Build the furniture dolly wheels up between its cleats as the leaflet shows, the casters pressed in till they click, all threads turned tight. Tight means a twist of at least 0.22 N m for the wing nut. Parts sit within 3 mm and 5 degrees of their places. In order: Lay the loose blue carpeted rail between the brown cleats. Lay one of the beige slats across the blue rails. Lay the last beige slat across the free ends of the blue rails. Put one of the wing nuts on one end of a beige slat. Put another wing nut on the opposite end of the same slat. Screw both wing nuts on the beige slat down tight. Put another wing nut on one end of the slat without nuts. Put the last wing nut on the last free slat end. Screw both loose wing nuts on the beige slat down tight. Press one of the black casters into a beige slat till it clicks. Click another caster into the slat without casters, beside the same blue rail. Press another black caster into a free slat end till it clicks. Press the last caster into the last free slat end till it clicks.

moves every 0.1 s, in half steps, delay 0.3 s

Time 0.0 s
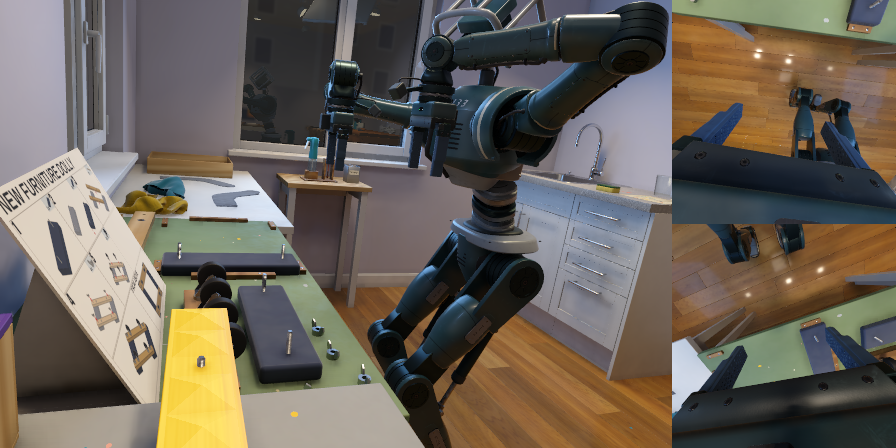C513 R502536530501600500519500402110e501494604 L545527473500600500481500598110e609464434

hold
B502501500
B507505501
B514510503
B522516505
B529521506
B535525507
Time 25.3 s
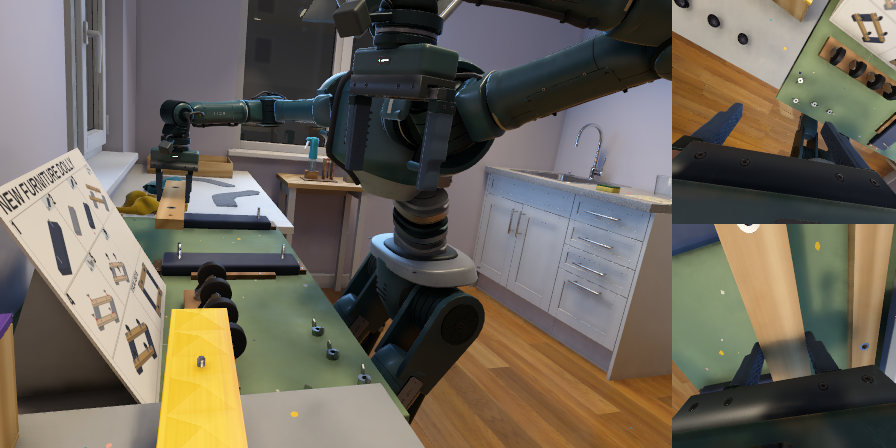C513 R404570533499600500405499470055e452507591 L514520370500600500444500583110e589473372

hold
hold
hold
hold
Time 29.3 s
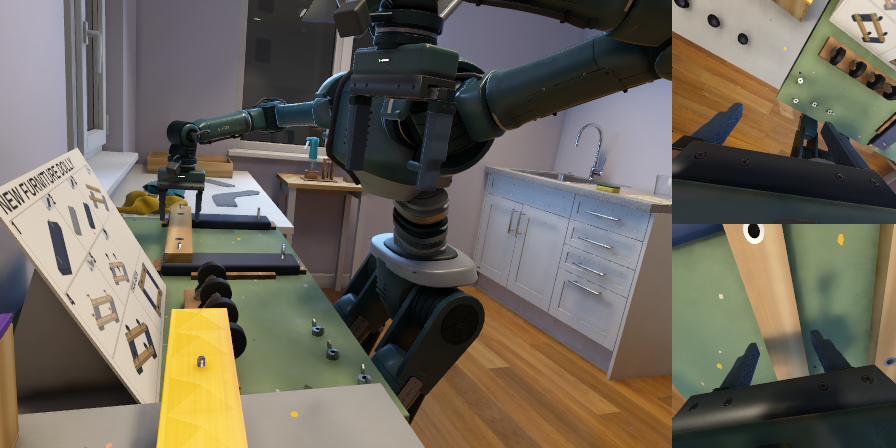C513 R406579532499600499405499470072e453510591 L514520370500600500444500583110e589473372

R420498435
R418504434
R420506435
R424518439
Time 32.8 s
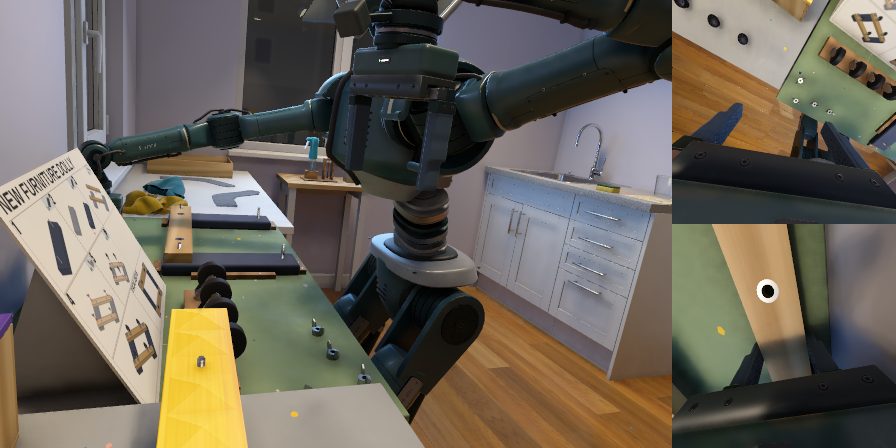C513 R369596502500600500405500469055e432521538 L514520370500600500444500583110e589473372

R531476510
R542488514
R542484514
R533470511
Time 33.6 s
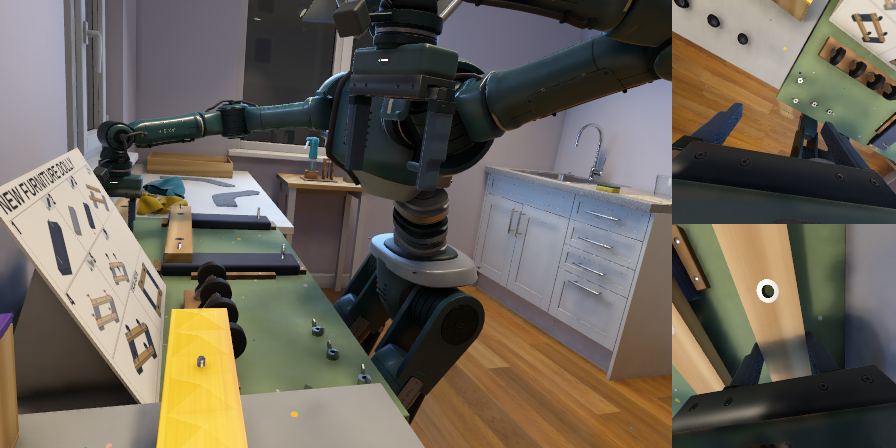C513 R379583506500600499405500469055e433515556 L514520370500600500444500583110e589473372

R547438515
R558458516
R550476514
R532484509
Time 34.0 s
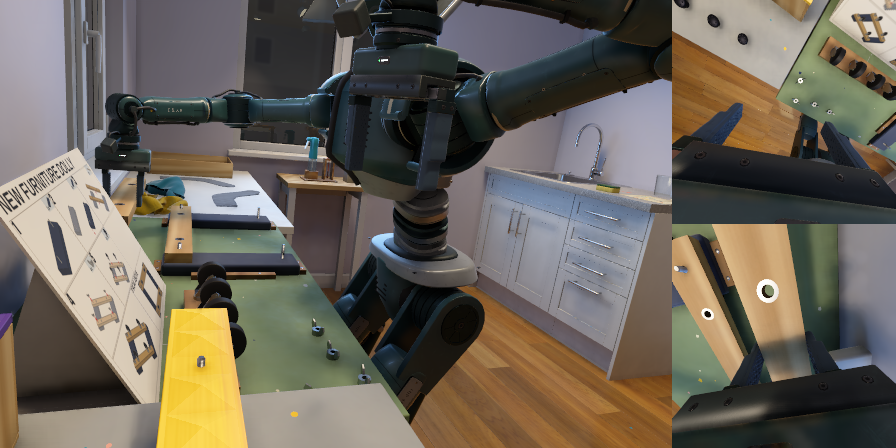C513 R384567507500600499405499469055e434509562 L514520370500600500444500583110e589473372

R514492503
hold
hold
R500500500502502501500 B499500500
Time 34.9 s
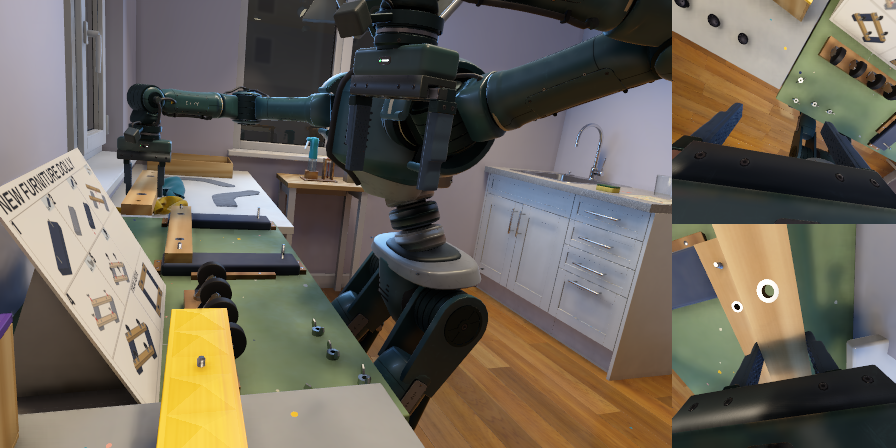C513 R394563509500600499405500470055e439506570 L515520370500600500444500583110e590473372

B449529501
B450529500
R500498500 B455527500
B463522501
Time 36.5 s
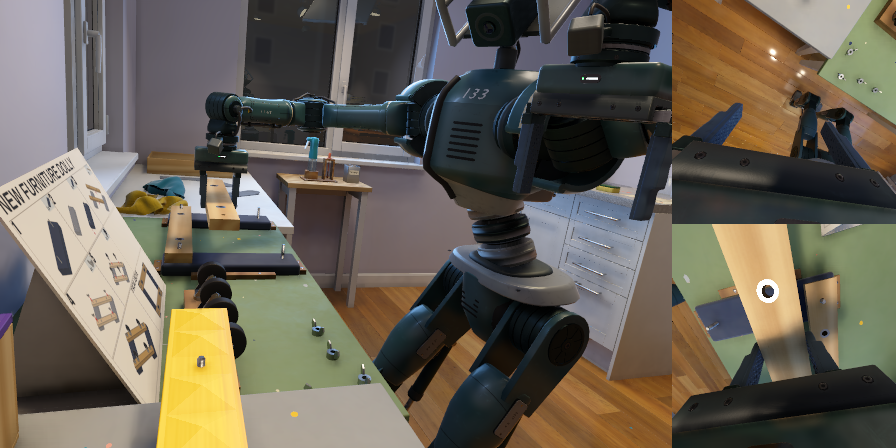C513 R439563499500600500405500469055e483506560 L561520360500600500444500583110e636473362

R552516579
R559518588
R560518590
R561518589
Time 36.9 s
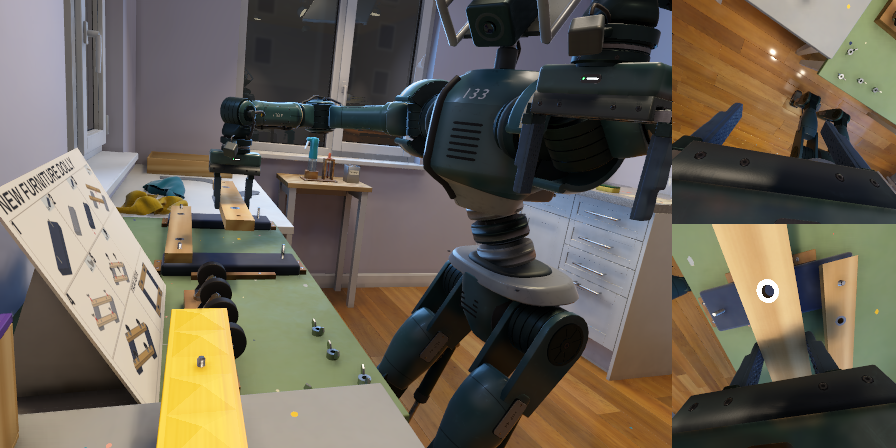C513 R446565509499600500405499469055e489507568 L561520360500600500444500583110e636473362

R556518584503502499500
R548522570
R535526552
R519528531
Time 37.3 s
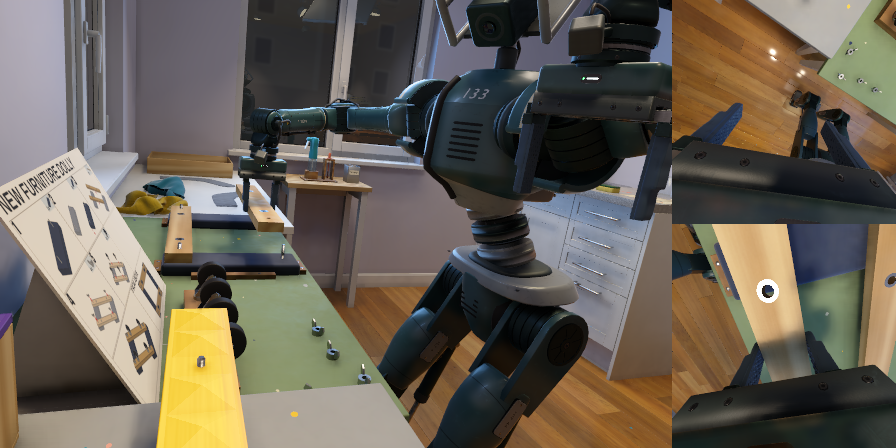C513 R459569528499600499405499469055e504506585 L561520360500600500444500583110e636473362

R508528514
R503518504
R500506500
hold
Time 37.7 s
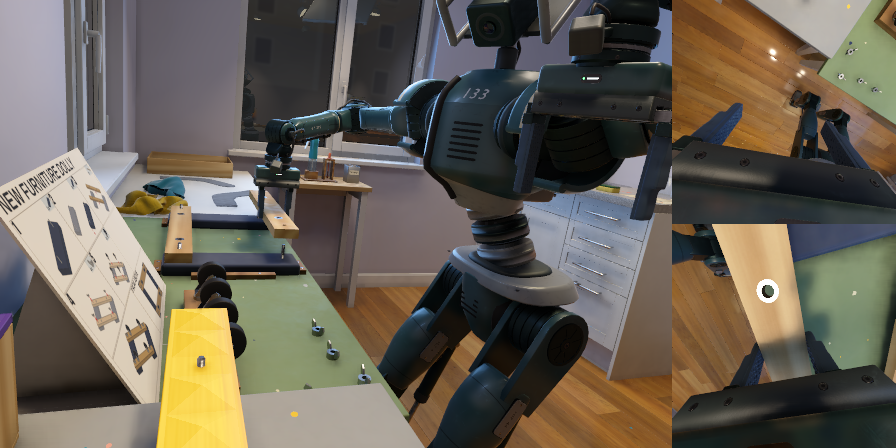C513 R466575538500600500405500470055e515505593 L561520360500600500444500583110e636473362

hold
R500498500
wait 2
R502506497499500502500
R504516493
R503516495
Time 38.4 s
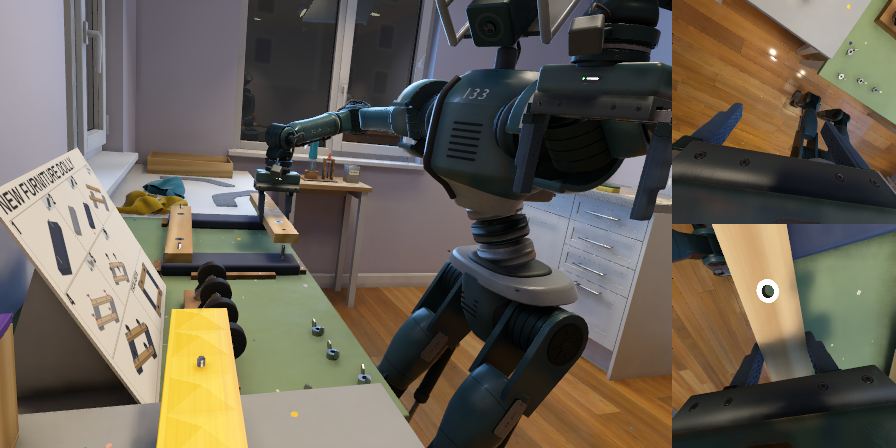C513 R466577538500600500405500470055e515505593 L561520360500600500444500583110e636473362

R501512498
R499510502
R500510500
hold
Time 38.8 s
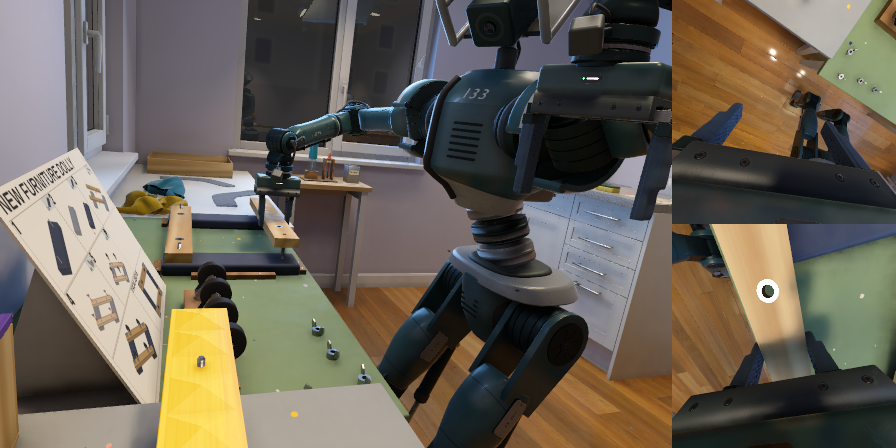C513 R466580537499600499405499470055e515506593 L561520360500600500444500583110e636473362

hold
hold
R498498499
R498494499
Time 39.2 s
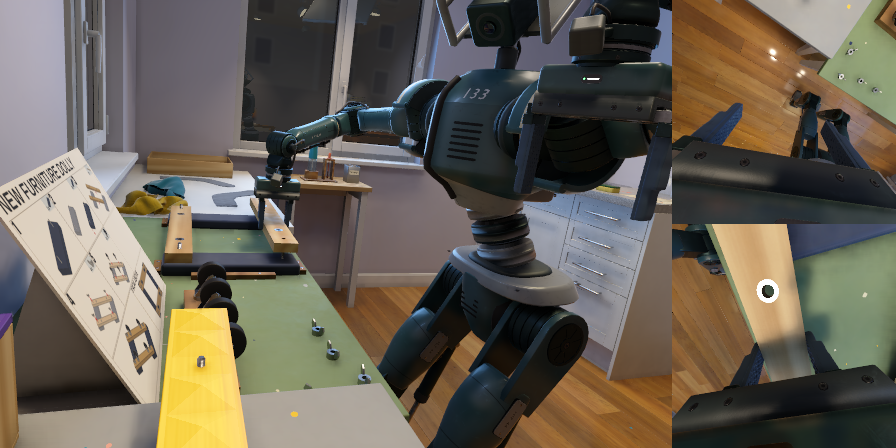C513 R466582537498600501405499470055e514507592 L561520360500600500444500583110e636473362

R499494497
hold
R502498497
R504500497
R503500502
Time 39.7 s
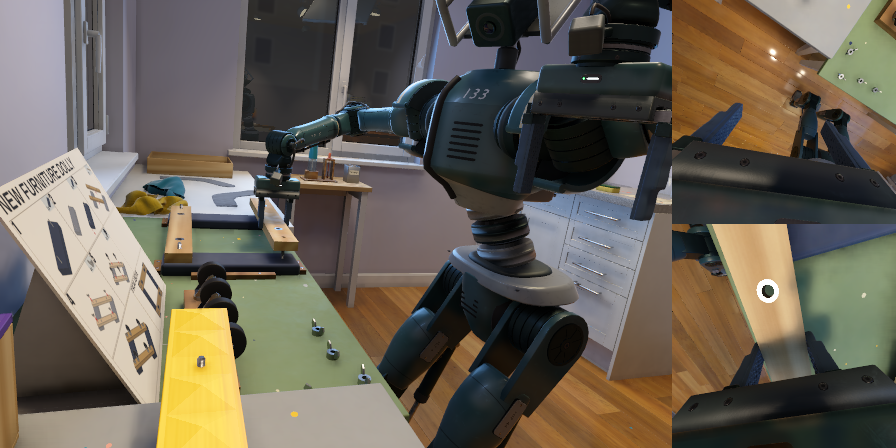C513 R466581537499600500405499470055e514506592 L561520360500600500444500583110e636473362

hold
R500498504
hold
R498498503
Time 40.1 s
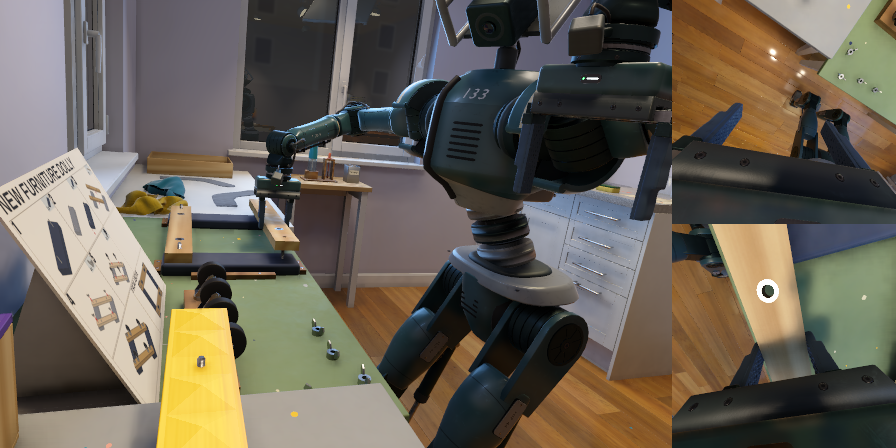C513 R467581537499600499405499469055e514506592 L561520360500600500444500583110e636473362

hold
R497498501
R497498498
R498498499
R503498499
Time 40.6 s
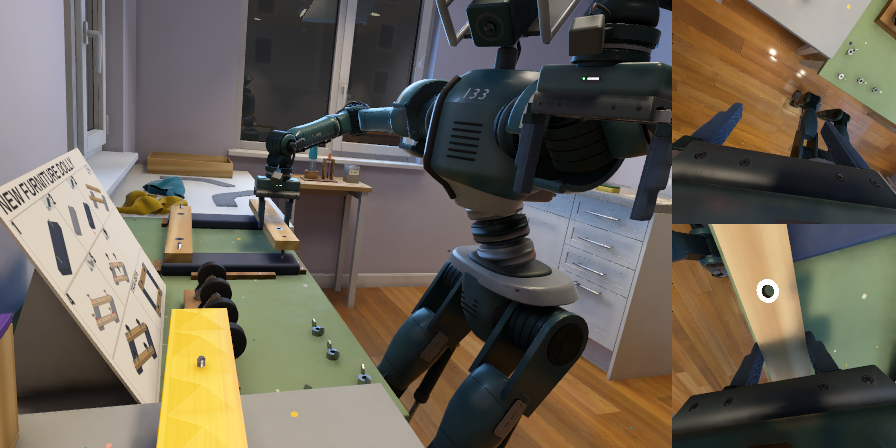C513 R466581537499600499405499469055e515506592 L561520360500600500444500583110e636473362

R503500499
R502504501
R500504500
hold
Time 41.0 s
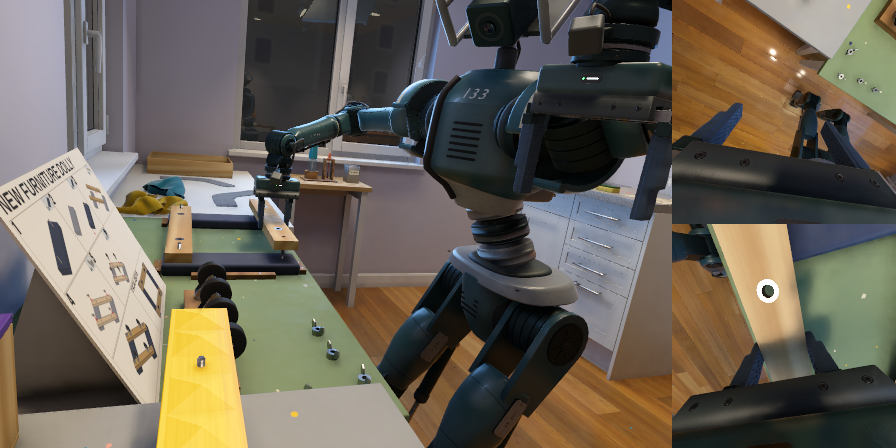C513 R466581537499600499405499470055e514506592 L561520360500600500444500583110e636473362

hold
hold
R500508500
R500518500
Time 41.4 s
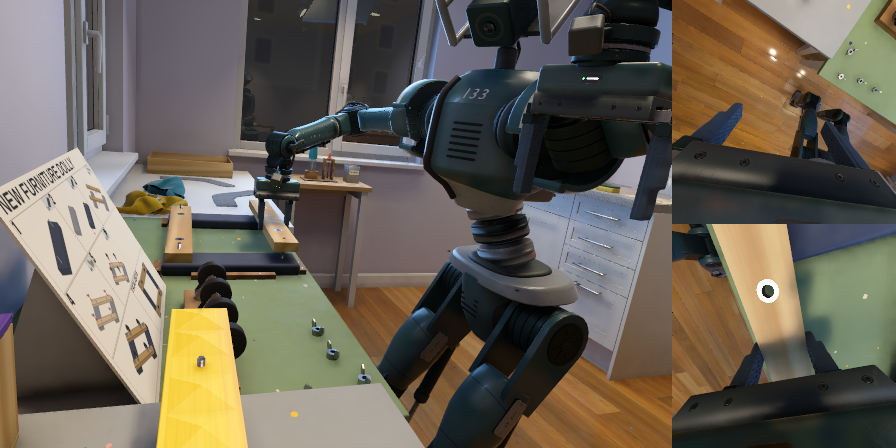C513 R466582537499600499405499470055e514507592 L561520360500600500444500583110e636473362

R500524500
R502522501
R500520500
R500516500
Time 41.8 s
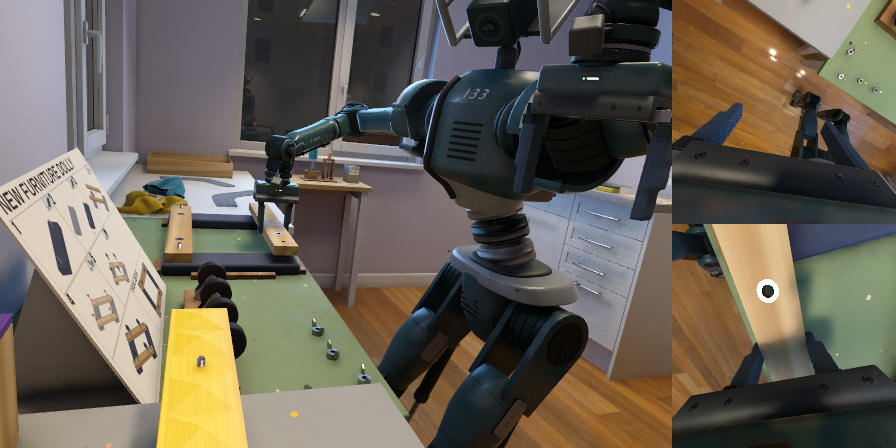C513 R466585537499600499405499470055e514507592 L561520360500600500444500583110e636473362

R500510500
hold
hold
R500502500500500500517
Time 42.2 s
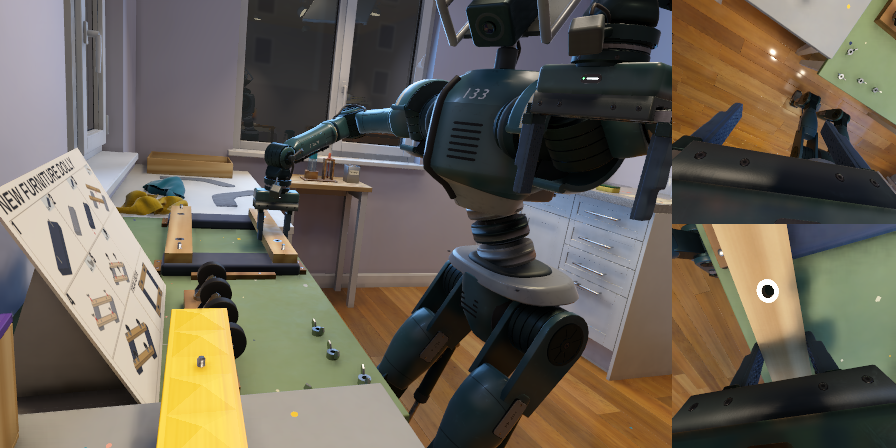C513 R466589537499600499405499470055e513508591 L561520360500600500444500583110e636473362

hold
hold
hold
hold
hold
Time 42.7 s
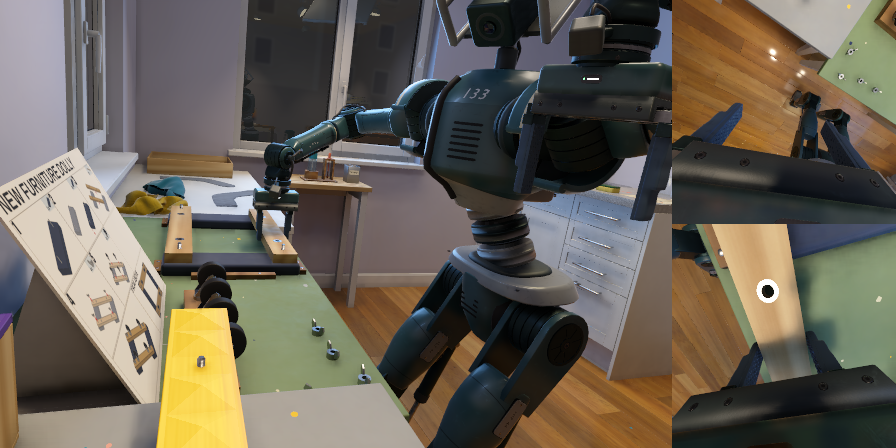C513 R466589537500600499405499470064e513508591 L561520360500600500444500583110e636473362

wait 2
R500478500
R502456501
R502452501
R500462500
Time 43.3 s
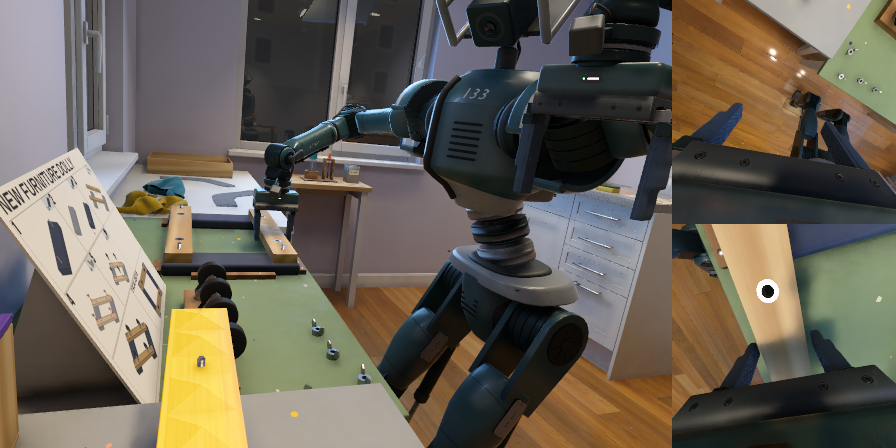C513 R466589537499600499405499470072e513508591 L561520360500600500444500583110e636473362

R500478500
hold
hold
hold
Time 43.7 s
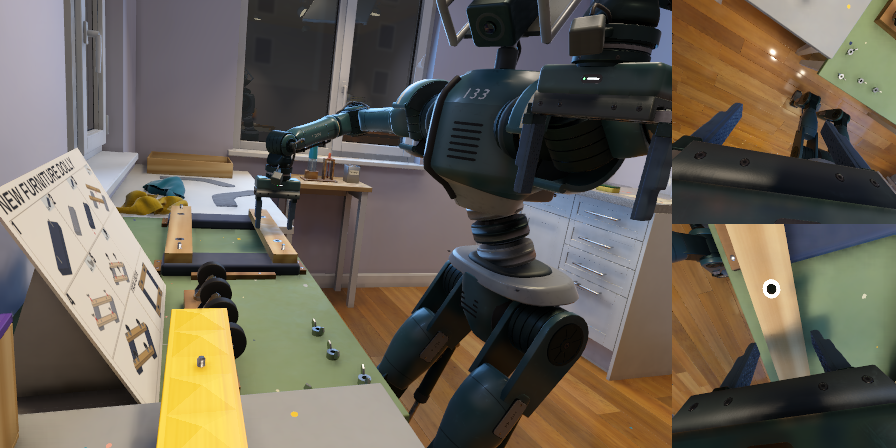C513 R467580537499600499405499470072e515506592 L561520360500600500444500583110e636473362

hold
B501500500
B508502500
B517505501
R497502498 B522507502
B516505501
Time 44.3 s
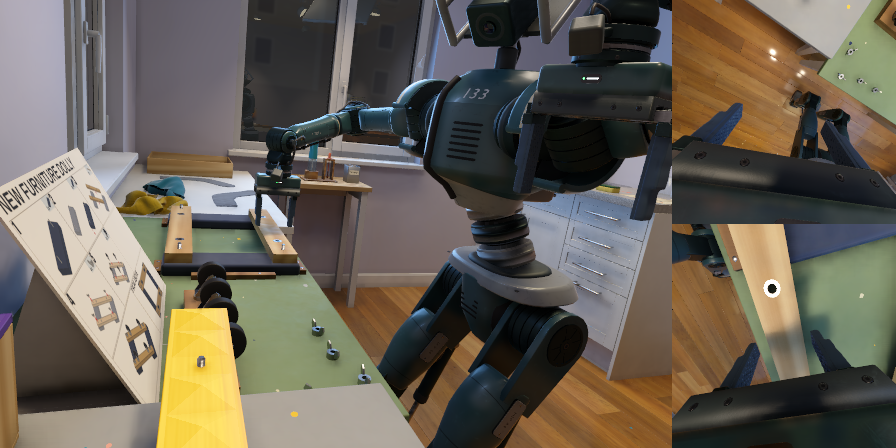C513 R466579537499600499405499470072e515506593 L561520360500600500444500583110e636473362

hold
hold
hold
hold
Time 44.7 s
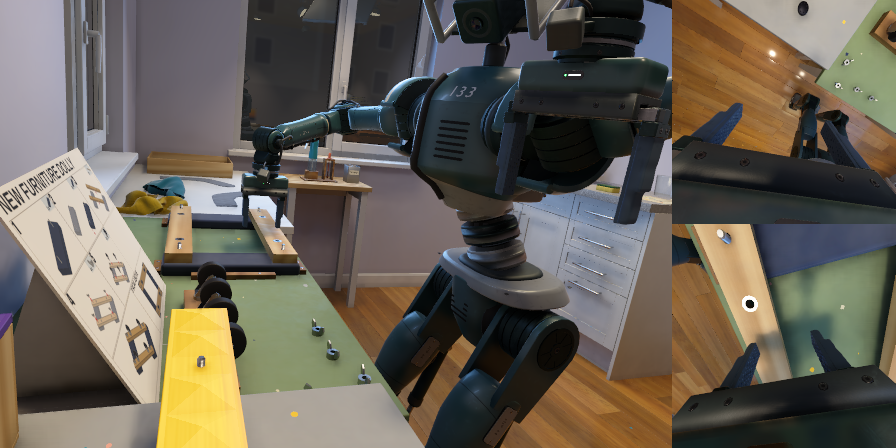C513 R459580532500600500405500469072e508506588 L554520355500600500444500583110e630473358

hold
hold
hold
L497504501502498501500
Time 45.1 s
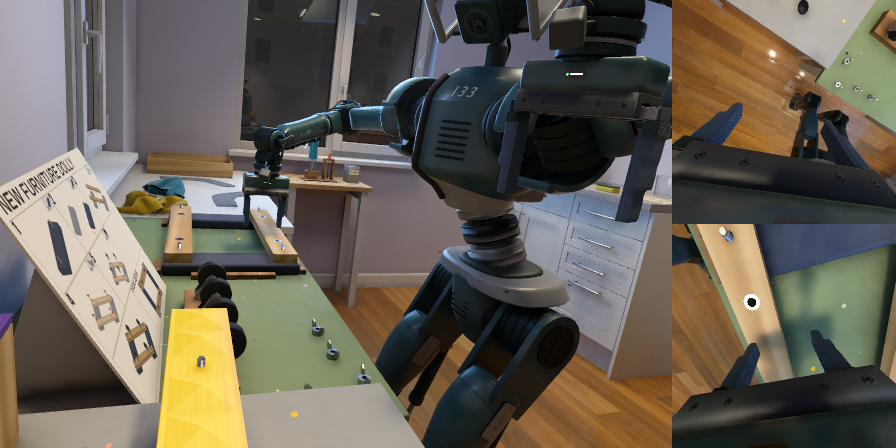C513 R460579532499600499405499469072e508506588 L555520355500600500444500583110e630473358

L493510501503494502500e498512492
L487516502507490504500e495524484
L480524503510486506500e490536476
L471532507512482507500e484544471
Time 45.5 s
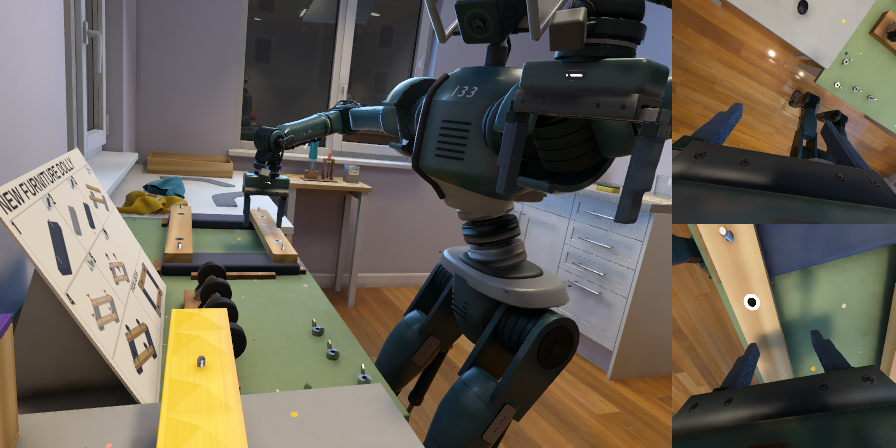C513 R460579533499600499405499469072e508506588 L555521356499600501443499582110e630473358

L464540512515478506500e476554464
L455544519519476503500e468558459
L447546525519476503500e456554460
L438546534518476501500e444556457
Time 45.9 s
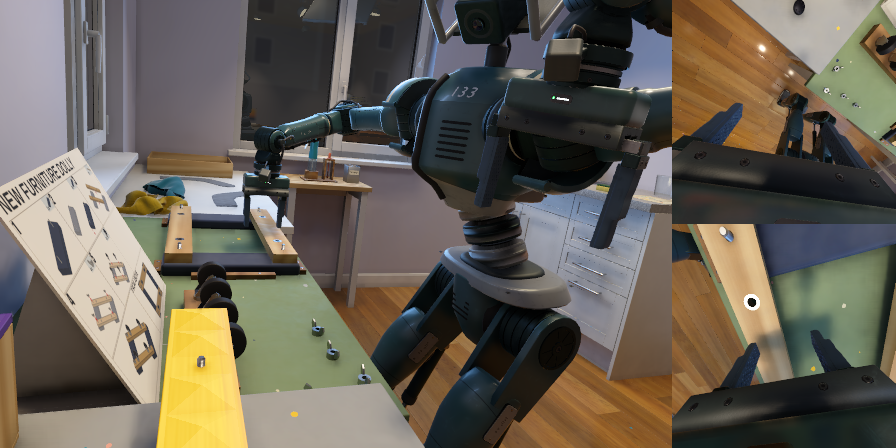C513 R460579532499600499405499469072e508506588 L549526357495599508434490574110e628480353

L434544541517476498500e432554458
L431542546515478494500e424544460
L431538553509478491500e414532466
L434534557506480490500e408524472
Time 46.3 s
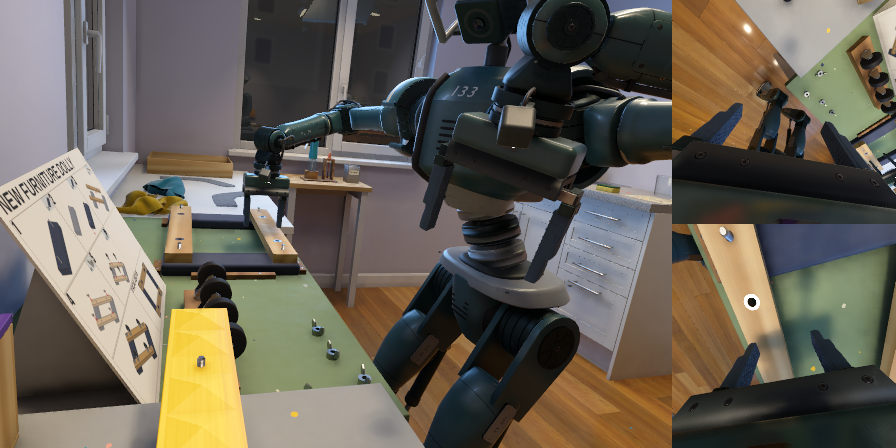C513 R460579533499600499405499469072e508506588 L537536363491597521421480558110e618493344

L438532555500480488500
L444528551494480490500
L451524546490482490500
Re499500502 L459520537485482490500e419444498
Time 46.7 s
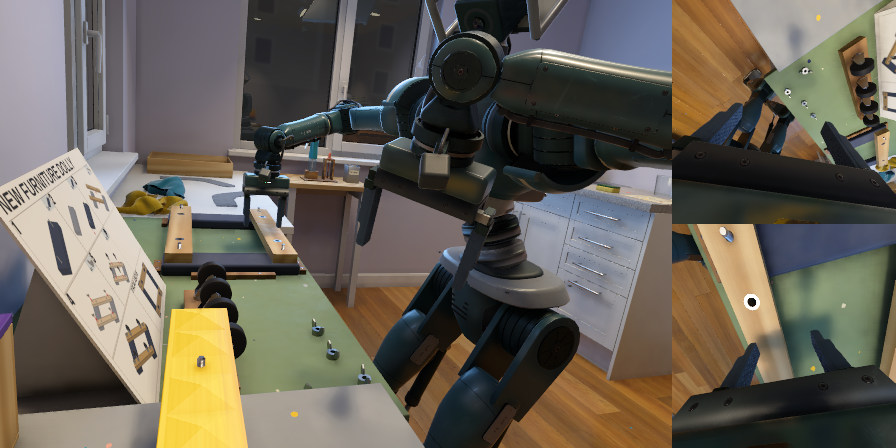C513 R460579533499600499405499469072e508506588 L523544375494596526412482544110e599501336

L467518527482482492500e429416504
L469518519478478495500e431416510
L472516514476478494500e430430514
L479508504480484496500e449454513
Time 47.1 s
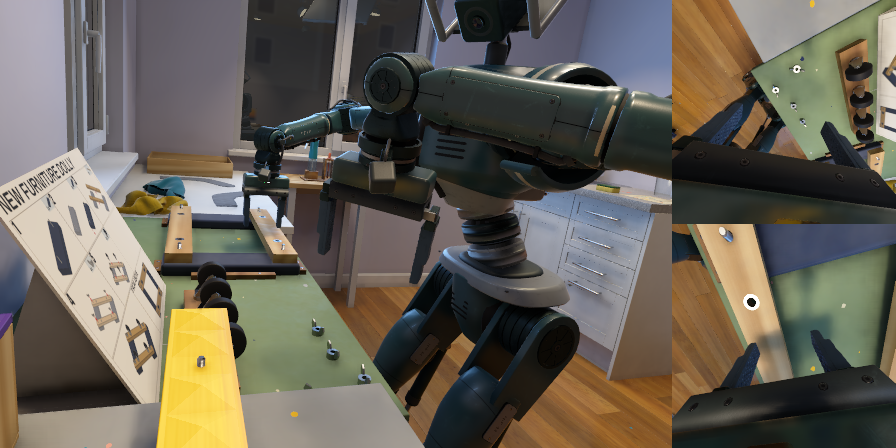C513 R460579532499600499405499469072e508506588 L514549384498598519407491535110e580504334

L488508500485490498500e467474509
L492504498490492501500e479480509
L496502500496496500500e491486504
L497500501498498499500e495496502
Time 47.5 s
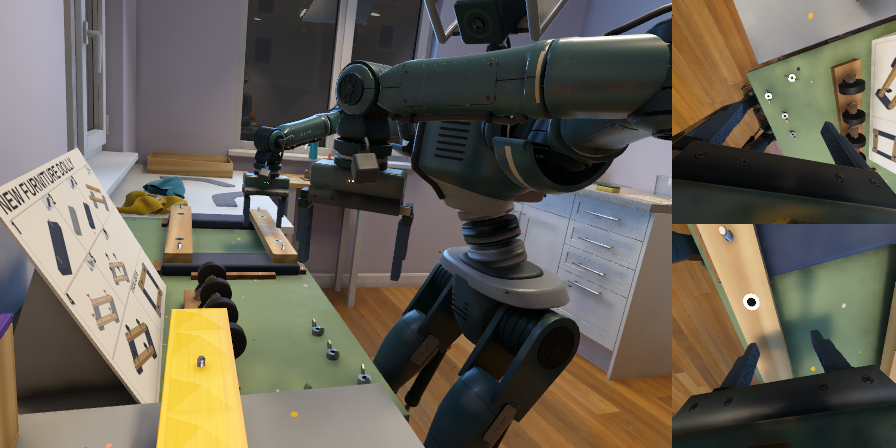C513 R460579533499600499405499469072e508507588 L508552386500600504403499522110e566490336

L500500500
hold
hold
L512520507500500500460
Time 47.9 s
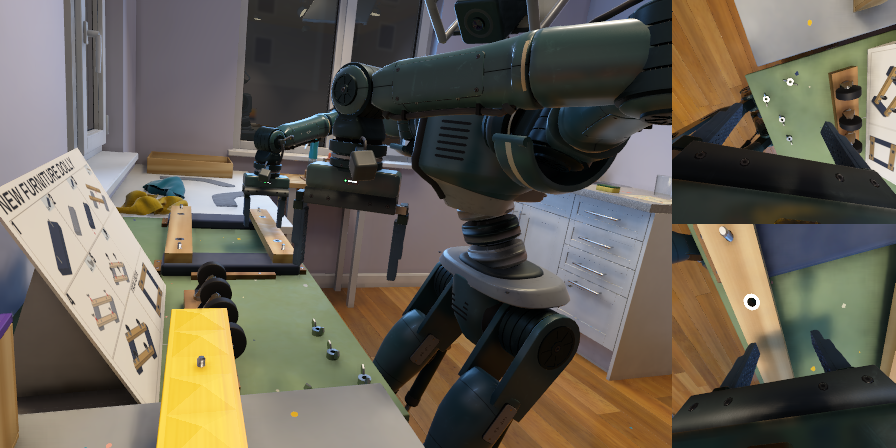C513 R460579533499600499405499469072e508507588 L507552386500600500402500519110e563487337

L525542512500500500460
L536564518500500500460
L543580522499502502460
L541586521499502502460e497530498
L532586516500500500463e488528500
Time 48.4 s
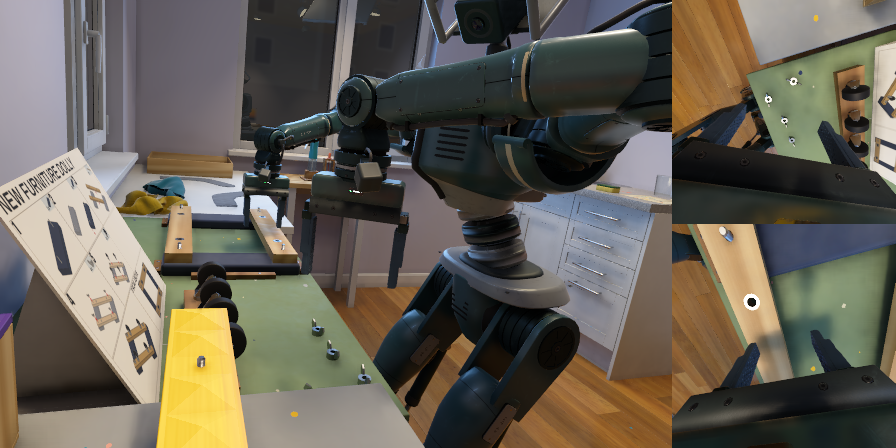C513 R460579533499600499405499469072e508507588 L509555387500600500402500519101e564489337

L522582510e483528502
L512576507
L505558503
L503540499
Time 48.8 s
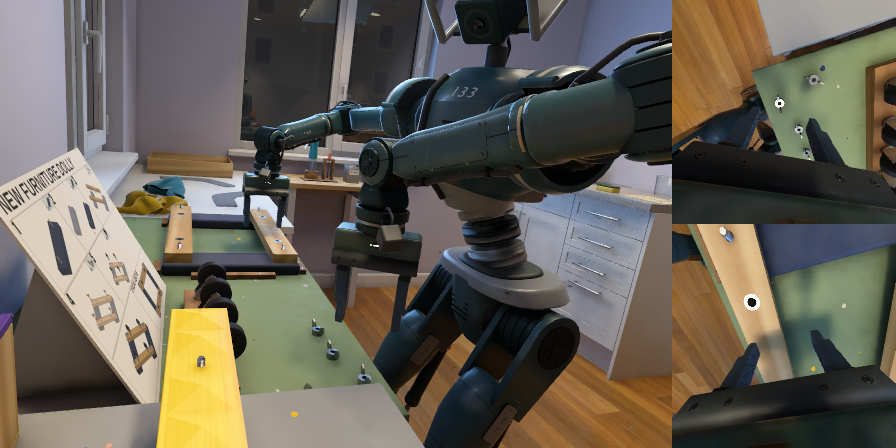C513 R460579532499600499405499469072e508507588 L518575392500600500402500520061e563495336

L500520500
L500506500
hold
hold
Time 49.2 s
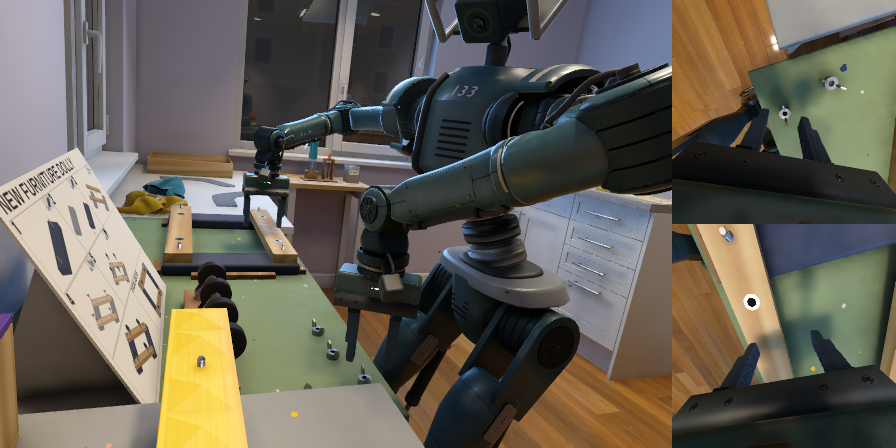C513 R460579533499600499405499469072e508506588 L520588393500600500402500520042e560501337

hold
L498518503500502500500
L497536510500502500489
L498538508500502500500
L498530503
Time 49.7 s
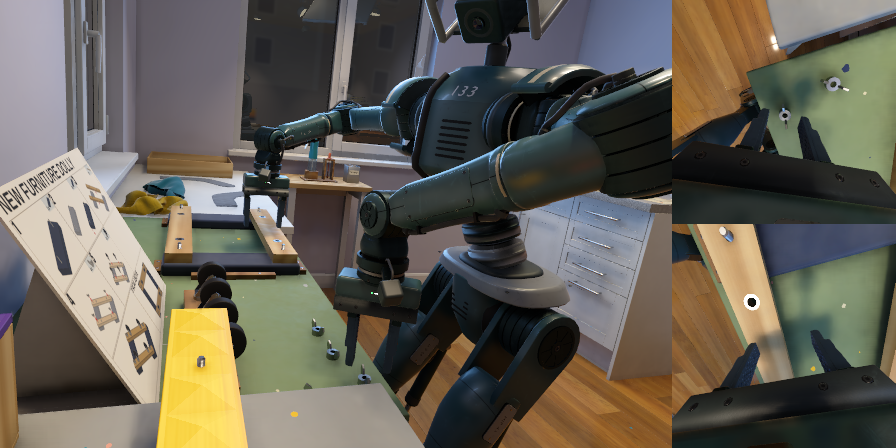C513 R460579532499600499405499469072e508506588 L520588393500600500402500520042e559501337

L500518500
hold
hold
L500500500500500500482
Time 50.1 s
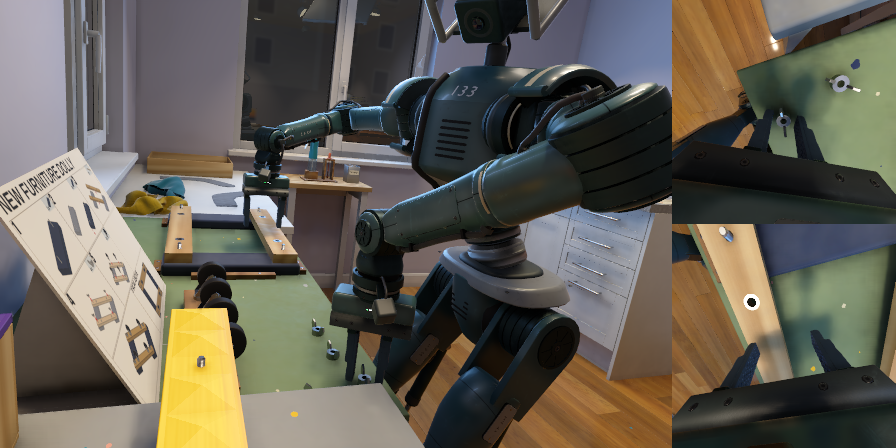C513 R460579532499600499405499469072e508506588 L520596394500600500402500521031e556505339

hold
hold
hold
hold
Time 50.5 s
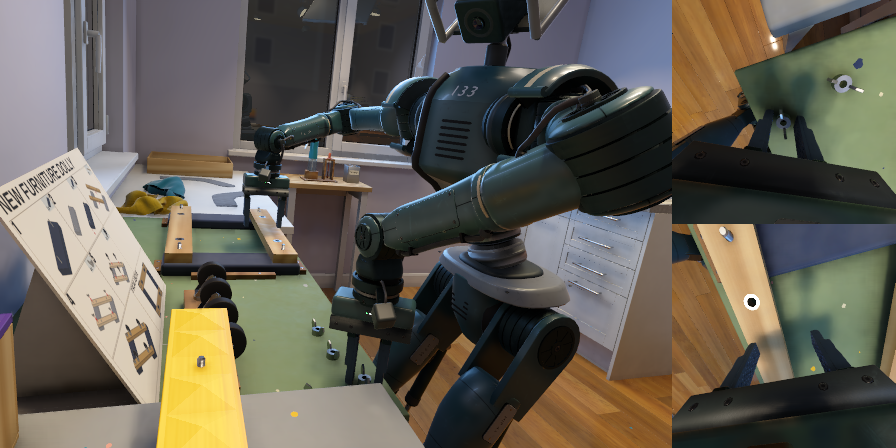C513 R460579532499600499405499469072e508506588 L520596394500600500402500521025e556505339

hold
L500500500500500500495
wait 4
R503478495 L500478500
R506456485500500500470 L497452498
R516456463500502500500 L489428491
R526472437500504500500 L475414484e518456496
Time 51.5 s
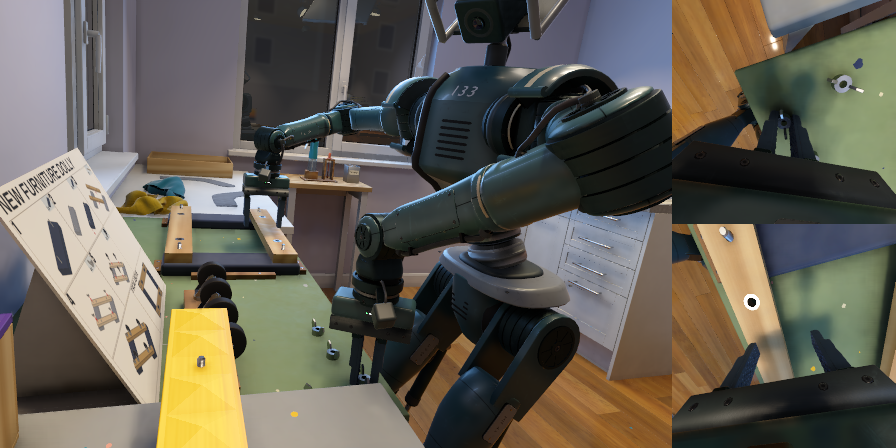C513 R460579532500600499405499469072e508506588 L520596394500600500402500521017e556505339

R531488415500506500500 L456416471e513454498
R536498406500506500500 L442426461
R540502399500506500500e437518449 L432436453
R540502399500506500500e432516437 L427444450
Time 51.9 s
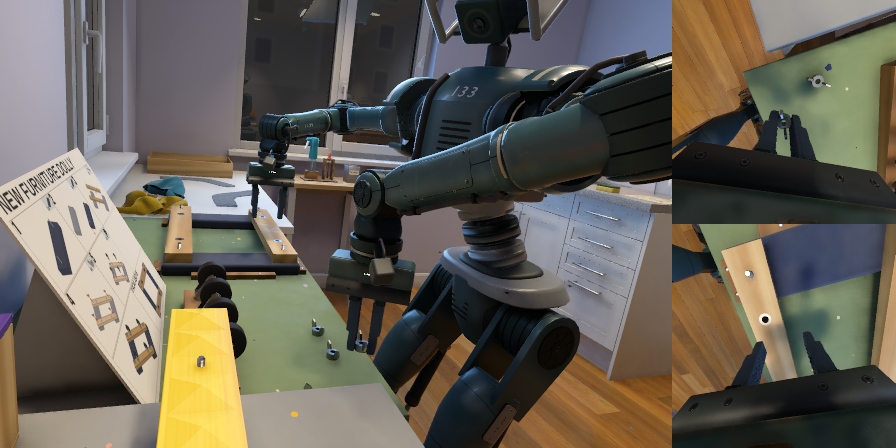C513 R464571522499600499404499471048e505506587 L516580392499600500402499522017e560498337

R538502398500506500500 L424446451
R540504399500506500500 L425446449500500500500
R540504399498506499500 L425446449
R540502399498506499500 L425446449
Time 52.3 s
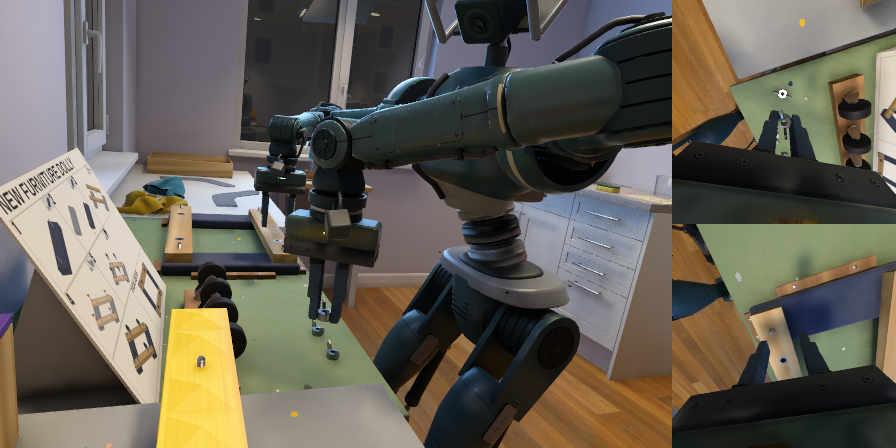C513 R473571500499600500403499476042e492510575 L501566381500600500402500521017e559492338

R538502398500506500500 L427446450e465480517
R540502399500506500500 L427446450e461478522
R540502399500506500500 L429450454e459478525
R540502399498506499500 L438454459
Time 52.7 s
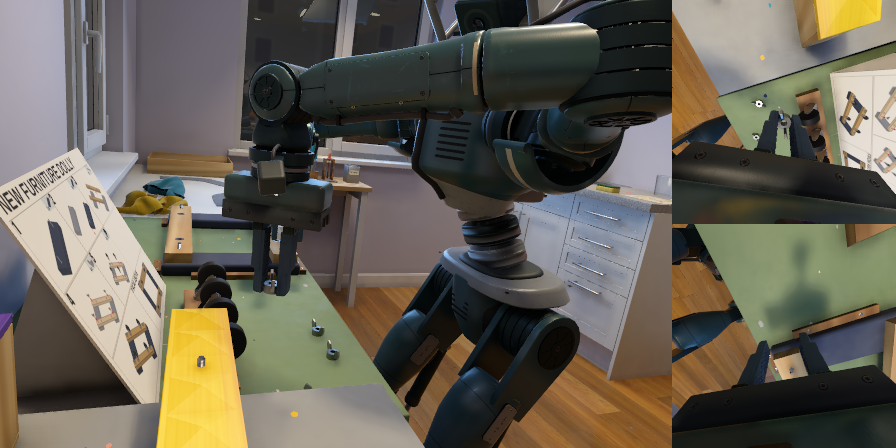C513 R482572478499600500402499480042e479516556 L484554370500600500402500521017e553489340

R541502397498506499500 L454466468
R541502397500506500500 L470480479
R540502399500506500500 L487492490
R540502399498506499500 L497498498502500501500
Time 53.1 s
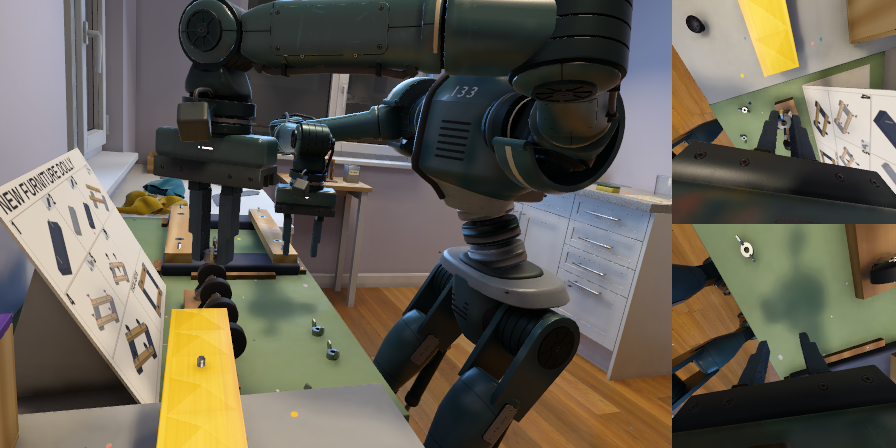C513 R490572456500600500401500485042e472520532 L470544361500600500402500521017e544484346

R540504399498506499500 L500500500
R540506399499506502500
R537514404499504502500
R534528414498504499500
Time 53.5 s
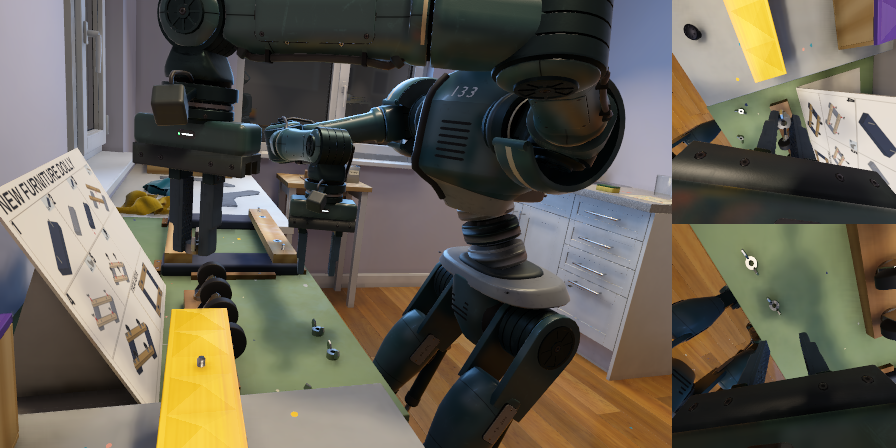C513 R499573434500600500401500489042e473522507 L467542359500600500402500522017e541484347

R525548438498504499500
R513562464
R504556484
R501540494
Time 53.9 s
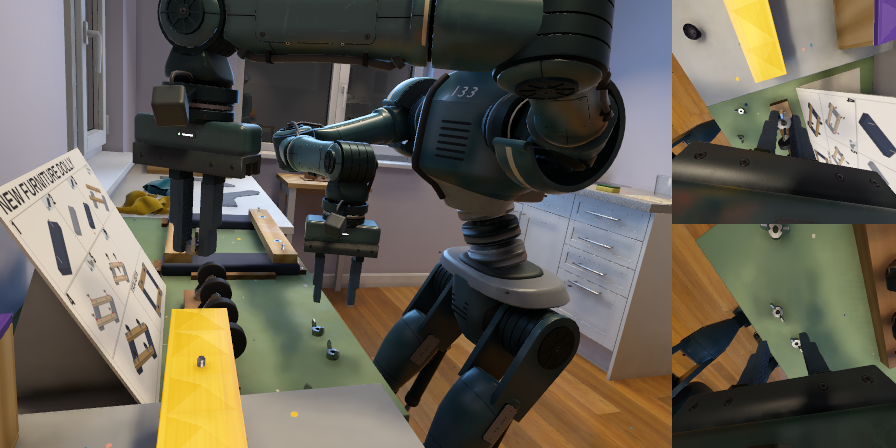C513 R507578414500600500400500493042e480523486 L467542359500600500402500521017e541484347

R500522500
R498508499
hold
hold
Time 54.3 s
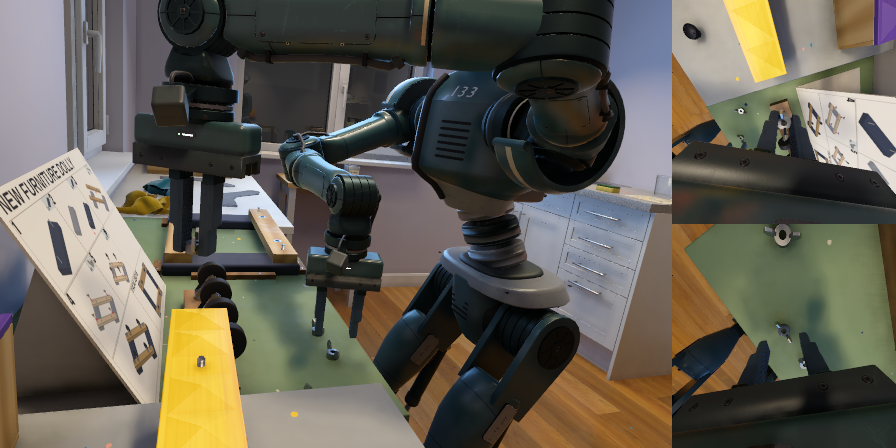C513 R509588411500600500400500494042e485528482 L467542359500600500402500521017e541484347

hold
R499518497500502500500
R499536493500504500489
R499540493
R499530497
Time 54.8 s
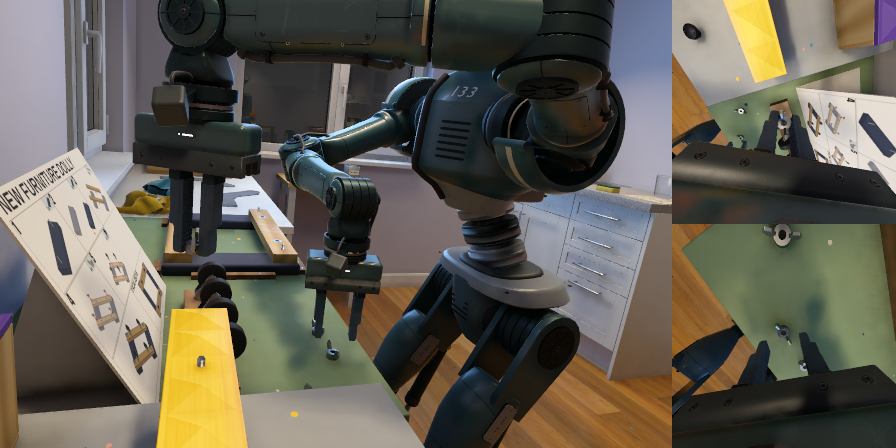C513 R508589410500600500400500494042e485529482 L467542359500600501402500521017e541484347

R500516500
hold
hold
R500500500500500500481
